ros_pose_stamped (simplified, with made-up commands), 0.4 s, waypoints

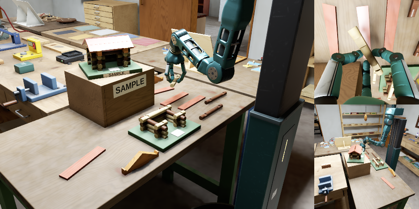R 438 -93 120, 0 -1 -100, -84 55 -1, 24, tips 0 -18 152, 20 12 153, -17 10 151. Base. Camera -420 984 648, 60 -67 -44, -74 -67 1
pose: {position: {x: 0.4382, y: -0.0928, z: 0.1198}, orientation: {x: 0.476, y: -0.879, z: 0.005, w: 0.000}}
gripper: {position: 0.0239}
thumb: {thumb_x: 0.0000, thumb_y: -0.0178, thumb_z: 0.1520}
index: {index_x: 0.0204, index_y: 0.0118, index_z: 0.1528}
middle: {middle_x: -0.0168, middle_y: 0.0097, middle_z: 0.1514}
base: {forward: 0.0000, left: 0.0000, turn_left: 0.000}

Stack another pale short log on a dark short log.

pose: {position: {x: 0.3733, y: 0.0423, z: 0.1191}, orientation: {x: 0.658, y: -0.753, z: 0.001, w: -0.002}}
gripper: {position: 0.0092}
thumb: {thumb_x: 0.0000, thumb_y: -0.0148, thumb_z: 0.1509}
index: {index_x: 0.0124, index_y: 0.0088, index_z: 0.1498}
middle: {middle_x: -0.0138, middle_y: 0.0107, middle_z: 0.1504}
base: {forward: -0.0001, left: 0.0000, turn_left: 0.000}
